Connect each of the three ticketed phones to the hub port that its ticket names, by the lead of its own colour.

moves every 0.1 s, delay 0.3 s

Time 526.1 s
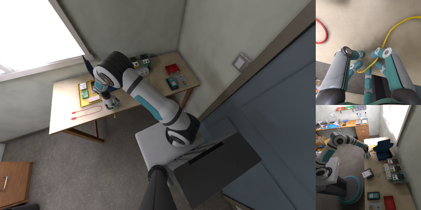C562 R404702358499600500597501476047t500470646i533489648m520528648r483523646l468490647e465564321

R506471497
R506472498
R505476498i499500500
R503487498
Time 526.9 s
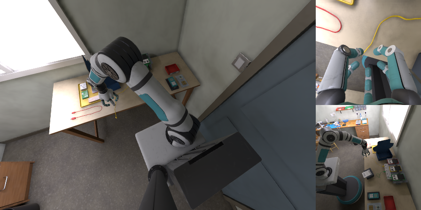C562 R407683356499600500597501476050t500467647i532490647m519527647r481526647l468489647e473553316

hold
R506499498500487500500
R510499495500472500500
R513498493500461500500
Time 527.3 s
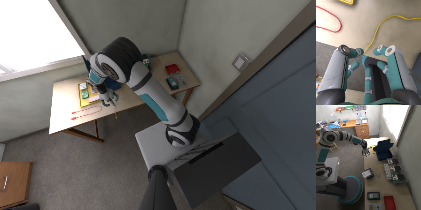C562 R407683356500600500597500476050t500467647i532490647m519527647r481526647l468489647e473553316

R515498493500456500500
R516499493500453500500
R516499492500452500500
R515500492500452500500
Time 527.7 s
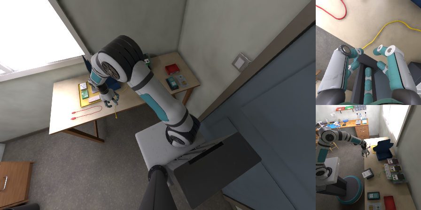C562 R411683354500600500598500519050t500467647i532490647m519527647r481526647l468489647e476550315

R515499492500452500500
R516499492500452500500
R516499492500452500500
R516499492500452500500
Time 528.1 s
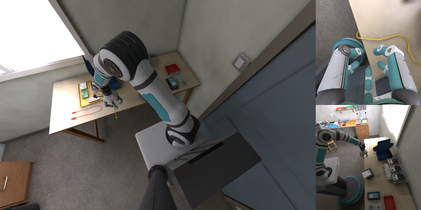C562 R417683351500600500562500579050t500467647i532490647m519527647r481526647l468489647e479547313

R516499492500452500500
R516499493500452500500
R516499493500451499500
R515499492500451500500
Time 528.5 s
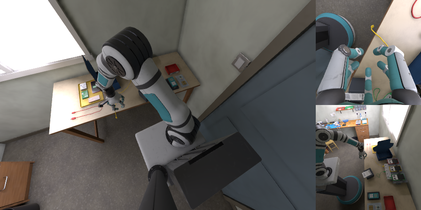C562 R423683348499600500495500600050t500467647i532490647m519527647r481526647l468489647e482544311

R515499492500452500500
R516499492500452500500
R516499492500452500500
R516500492500452500500
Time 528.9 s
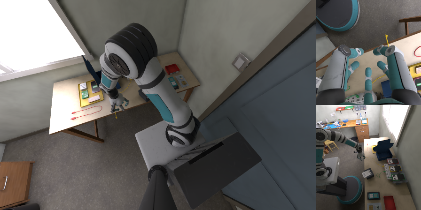C562 R429683345500600500437500577050t500467647i532490647m519527647r481526647l468489647e485542310

R516499493500452500500
R516499493500452500500
R516499492501451500500
R516499492501451500500
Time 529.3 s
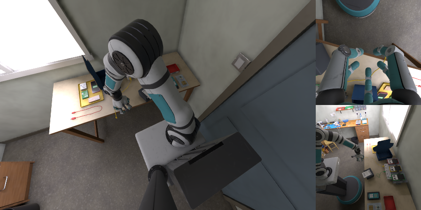C562 R436683341500600500400500508050t500467647i532490647m519527647r481526647l468489647e489538308

R516499492500452500500
R515499493500452500500
R516499492500452499500
R515499492500453500500
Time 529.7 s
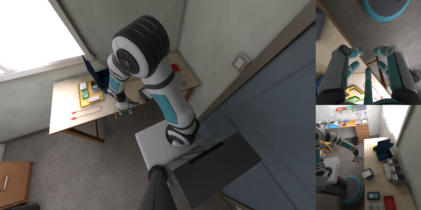C562 R442683338500600500420500440050t500467647i532490647m519527647r481526647l468489647e492536306

R515499492500454500500
R514500493500459500500
R511499495500466500500
R507499497500480500500
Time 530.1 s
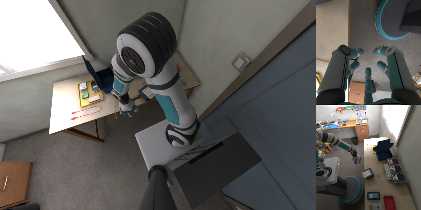C562 R448683335500600500478500402050t500467647i532490647m519527647r481526647l468489647e495534304

R503499499500493500500
R501500499500499500500
hold
hold
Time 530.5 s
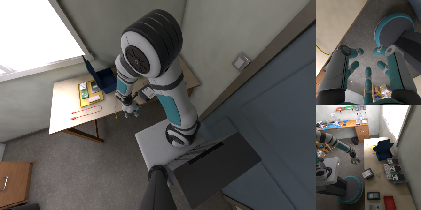C562 R452683333500600500518500402050t500467647i532490647m519527647r481526647l468489647e497533303

R502499500
B501503500
B502512500
B504525500
B507537500
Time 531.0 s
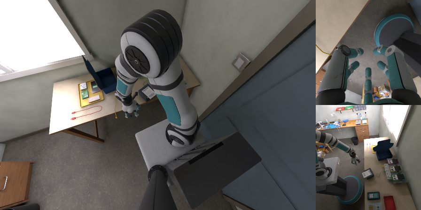C562 R452683333500600500519500402050t500467647i532490647m519527647r481526647l468489647e496533303

B509548500
B511556501
B511560501
B512562500
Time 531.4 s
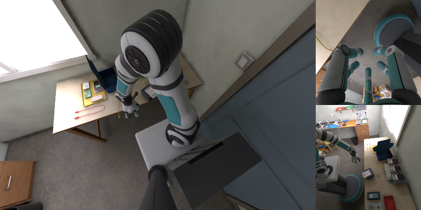C562 R451683333499600500519500402050t500467647i532490647m519527647r481526647l468489647e495534303

B512561500
B511557500
B509550500
B507541500
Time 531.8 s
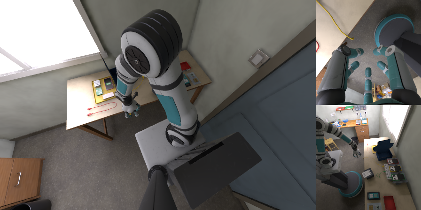C562 R452683333500600500519500402050t500467647i532490647m519527647r481526647l468489647e493533303

B506530501
B503517501
hold
hold
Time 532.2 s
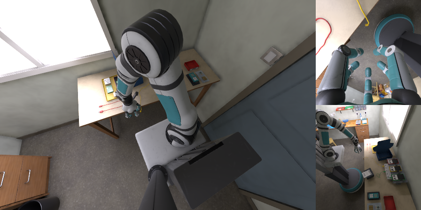C562 R453683333500600500519500402050t500467647i532490647m519527647r481526647l468489647e497533303

hold
hold
hold
hold
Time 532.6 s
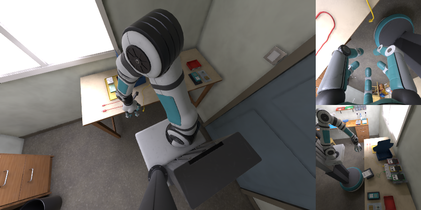C562 R452683333500600500519500402050t500467647i532490647m519527647r481526647l468489647e497533303

hold
hold
Rt500499500i502499501m501501500r499502500l498500501
Rt500487504i517495504m507510504r492511504l483495504
